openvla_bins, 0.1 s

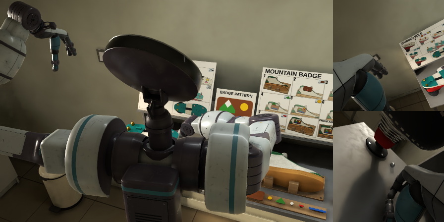R 62 219 1848, 20 69 69, -88 -18 44, 3, tips 24 40 133, 27 73 135, 9 54 86. L -421 -212 1353, 10 82 56, -24 56 -79, 119, tips 21 14 152, 30 -130 154, 6 -130 154. Base. Camera 1216, -10 -82 -56

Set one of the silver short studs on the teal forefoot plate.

129 126 126 129 129 130 0 129 129 128 128 127 128 128 128 127 128 128 128 128 128 128 255 128 128 128 128 128 128 128 128 128 128 128 128
